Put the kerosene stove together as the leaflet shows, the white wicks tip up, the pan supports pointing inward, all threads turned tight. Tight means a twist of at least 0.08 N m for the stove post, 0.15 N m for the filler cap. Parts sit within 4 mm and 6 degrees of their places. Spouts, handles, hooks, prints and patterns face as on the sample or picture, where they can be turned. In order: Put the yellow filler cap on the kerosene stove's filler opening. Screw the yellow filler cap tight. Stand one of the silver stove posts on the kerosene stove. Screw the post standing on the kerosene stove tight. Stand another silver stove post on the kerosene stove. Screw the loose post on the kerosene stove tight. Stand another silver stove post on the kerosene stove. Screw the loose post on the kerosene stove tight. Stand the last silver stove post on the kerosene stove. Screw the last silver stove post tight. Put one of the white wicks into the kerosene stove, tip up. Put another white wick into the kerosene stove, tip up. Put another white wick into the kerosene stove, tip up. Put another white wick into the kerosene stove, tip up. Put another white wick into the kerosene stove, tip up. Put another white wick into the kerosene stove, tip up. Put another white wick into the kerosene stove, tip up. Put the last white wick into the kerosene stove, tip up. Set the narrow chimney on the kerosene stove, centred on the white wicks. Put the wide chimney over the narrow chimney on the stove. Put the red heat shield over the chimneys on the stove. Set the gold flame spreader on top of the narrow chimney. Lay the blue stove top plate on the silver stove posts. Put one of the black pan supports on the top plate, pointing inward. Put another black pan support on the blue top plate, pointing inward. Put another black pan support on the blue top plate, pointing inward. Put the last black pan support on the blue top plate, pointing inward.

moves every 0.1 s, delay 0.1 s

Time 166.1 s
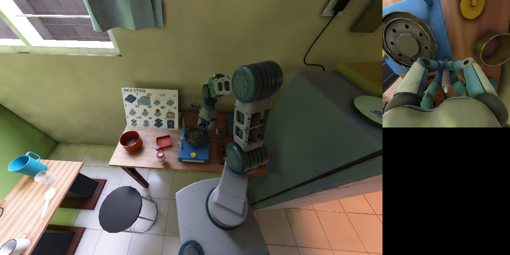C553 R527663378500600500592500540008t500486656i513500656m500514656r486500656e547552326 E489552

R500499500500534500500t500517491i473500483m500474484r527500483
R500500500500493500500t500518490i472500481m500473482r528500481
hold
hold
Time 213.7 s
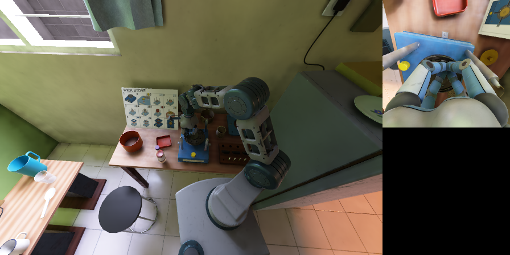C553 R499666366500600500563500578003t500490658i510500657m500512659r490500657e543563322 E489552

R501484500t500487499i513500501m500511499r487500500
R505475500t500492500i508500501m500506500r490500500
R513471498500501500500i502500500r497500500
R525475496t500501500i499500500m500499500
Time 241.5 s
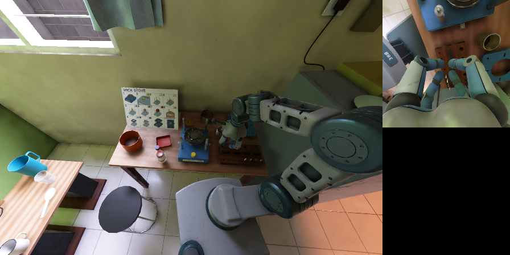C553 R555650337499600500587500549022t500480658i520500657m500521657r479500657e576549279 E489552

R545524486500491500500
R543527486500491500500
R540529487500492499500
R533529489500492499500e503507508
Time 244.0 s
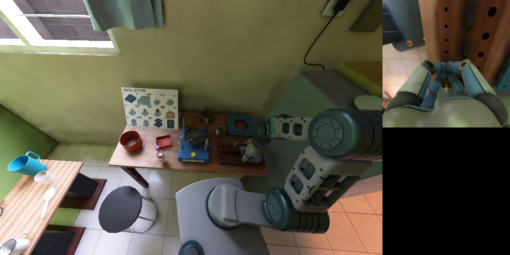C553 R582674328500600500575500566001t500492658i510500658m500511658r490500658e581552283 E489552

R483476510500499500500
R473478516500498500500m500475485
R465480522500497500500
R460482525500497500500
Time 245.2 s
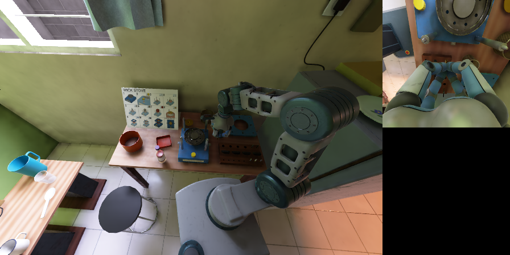C553 R540651354500600500568500574000t500492658i509500657m500511658r491500657e568552298 E489552

R456492527500497500500
R458494526t500515492i478501486m500475484r521501487
R464498523501498501500i478501486r521501487
R471503518501498501500i478501486r521501487
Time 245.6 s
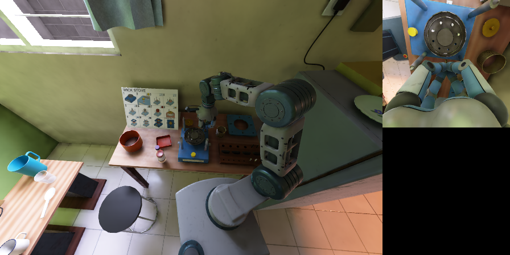C553 R521647365501600499565500576000t500492658i509500657m500511658r491500657e558556310 E489552

R483507510t500515491i478501486m500474483r521501486
R492509505500499500500i478501486r521501486
R498507502i478501485r521501486
R500505501i478502486r521502487
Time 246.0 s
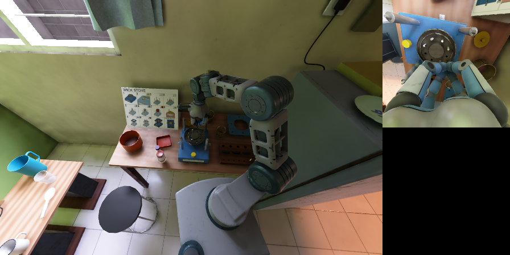C553 R513649370500600499563500577000t500493658i509500657m500511658r491500657e553558316 E489552

Ri478502486r521502487
R500501499i478502486r521502487
Ri478502486r521502487
R500500500i478502486r521502487
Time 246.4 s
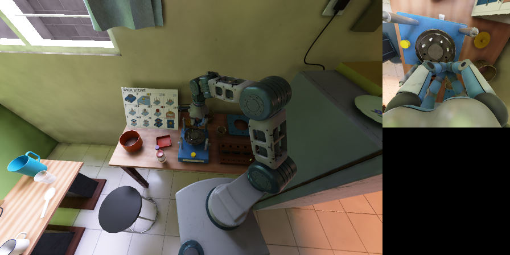C553 R512651371500600500563500577000t500493658i509500657m500511658r491500657e552559317 E489552

Ri478502486r521502487
Ri478502486r521502487
Ri478502486r521502487
R500502500i478502486r521502487
R500506500i478502486r521502487
R500510500i478502486r521502487
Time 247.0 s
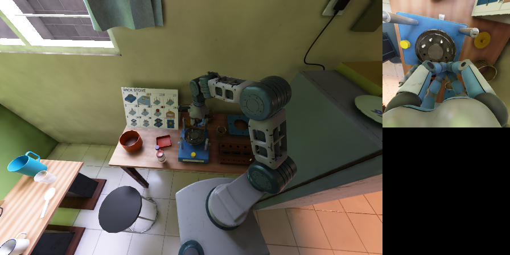C553 R512652371500600500563500577000t500493658i509500657m500511658r491500657e552559317 E489552

R500512500i478502486r521502487
R500512500i478502486r521502487
R500512500i478503486r521503487
R500512500i478503486r521503487
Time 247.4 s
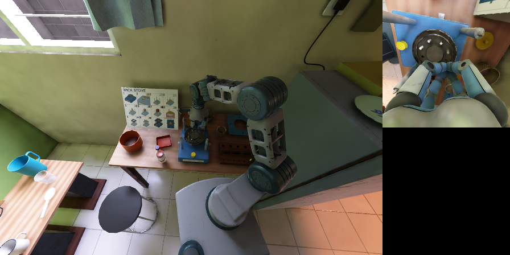C553 R512656371500600500563500577000t500493658i509500657m500511658r491500657e551560318 E489552

R501513499i478503486r521503487
R500514500t500514492i478503486m500473482r521503487
R500515500i478503486r521503487
R500515500i479503486r521503487
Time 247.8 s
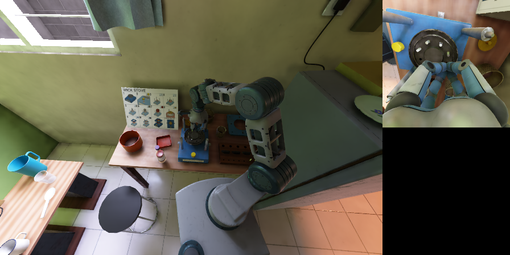C553 R512661371500600500563500577000t500493658i509500657m500511658r491500657e550561320 E489552

R501514499i478503486r521503487
R500511500i478503486r521503487
R500506500i479503486r521503487
Ri479503486r521503487
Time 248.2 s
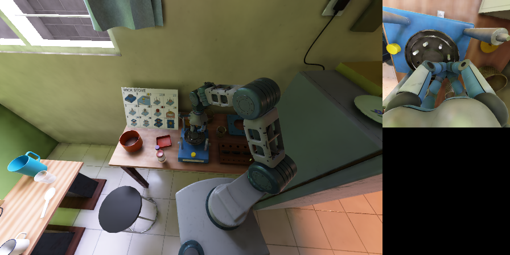C553 R512665371500600500563500578000t500492658i509500657m500510658r491500657e549562321 E489552

Ri478503486r521503487
Ri478503486r521503487
Rt500511494i483502490m500480488r516502491
Rt500504498i494501497m500493496r506501497
R501502501t500499500i501500500m500501500r499500500
R501501501t500497500i503500500m500503500r497500500
R501498500t500495500i505500500m500505500r495500500
R501489500t500486499i512500499m500513500r488500499
R501478500t500485499i510500499m500514500r491500499
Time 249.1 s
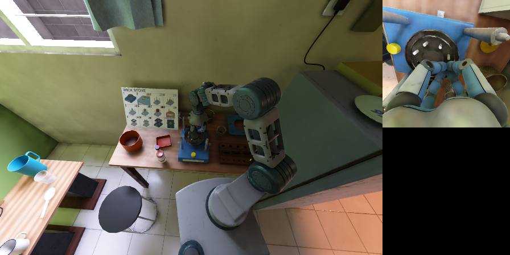C553 R513665370500600500563500578003t500490658i513500658m500512657r487500658e549562321 E489552

R504468498500501500500t500491500i506500500m500506500r494500500
R510464494t500499500i501500500r499500500
R519471489500502500500m500497500
R527483484500502500500m500498500
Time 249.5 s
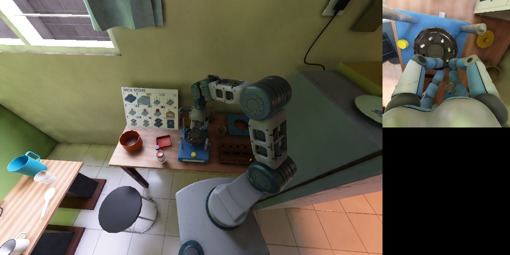C553 R515653369500600500564500577027t500477657i521500657m500523657r479500657e553558316 E489552

R537497479500502500500t500501500
R544507475500502499500
R548511473499503499500
R549512473499503500500
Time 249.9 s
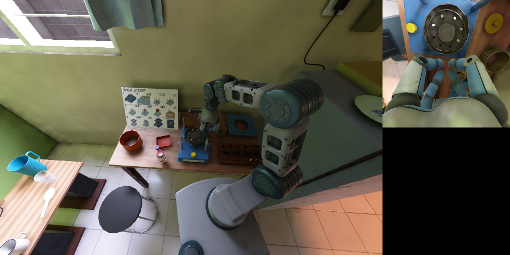C553 R529650361500600501566500575023t500479657i521500657m500521657r479500657e563553305 E489552

R549512473500503500500e520497469
R549512472e518498469
R549512472500502500500
R549512473499503500500
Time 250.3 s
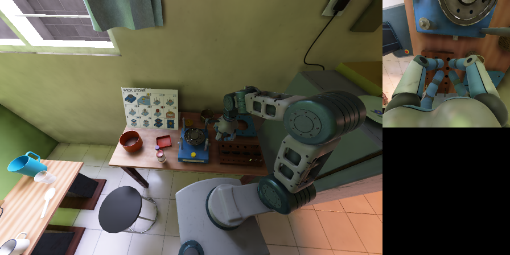C553 R550656350500600501569500572022t500479657i521500657m500521657r479500657e572552293 E489552

R549512473499503500500
R548512473500503499500
R548513473500503499500
R547514473
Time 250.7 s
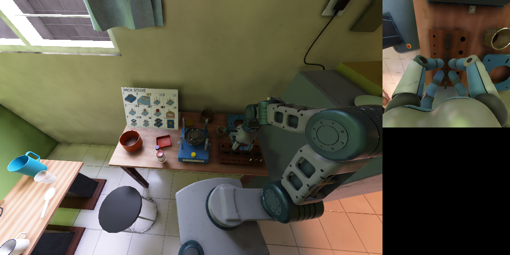C553 R571661338500600500572500570022t500479657i521500657m500521657r479500657e578550282 E489552

R540518477500502500500
R530522483500502500500
R518521490
R508516496500501499500
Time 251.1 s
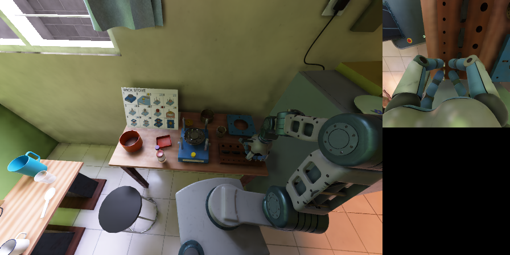C553 R588668329499600500574500567022t500479657i521500657m500521657r479500657e582551279 E489552

R502508499
R500503500
hold
hold
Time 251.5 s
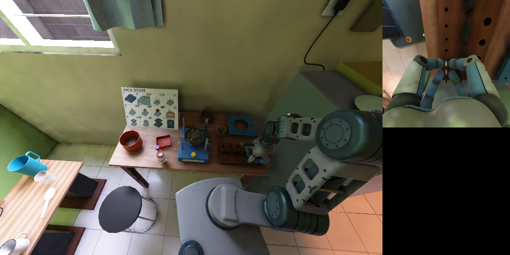C553 R590673328500600500574500567022t500479657i521500657m500521657r479500657e583552282 E489552

hold
R499505500t500505500i496500500m500495500r505500500
R499510500
R499511501t500505500i496500500
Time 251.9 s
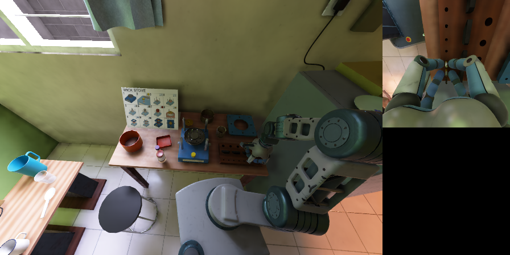C553 R590674328500600500574500567018t500481657i519500657m500519657r481500657e583552283 E489552

R500508500t500505500i496500500m500495500r505500500
R500504500t500505500i496500500m500495500r505500500
Rt500505500i496500500m500495500r505500500
Rt500505500i496500500m500495500r505500500
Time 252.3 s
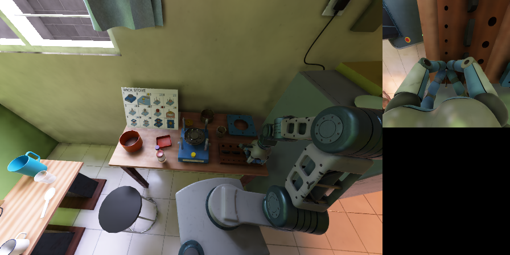C553 R590677328500600500574500567007t500487657i515500657m500513657r487500657e583553286 E489552

R500500500t500505500i496500500m500495500r505500500
Rt500501500i495500500m500499500r506500500
Ri494500499r500500499
R500500500i496500500
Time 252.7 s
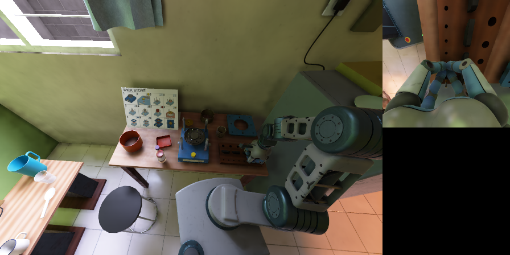C553 R590677328500600500574500567003t500489659i512500658m500512659r490500659e583553286 E489552

R500498500t500508496i492500495m500489494r511500494
R500491500t500513493i485500490m500481489r520500489
R499484500t500513493i485500490
R497476503500501500500t500512494
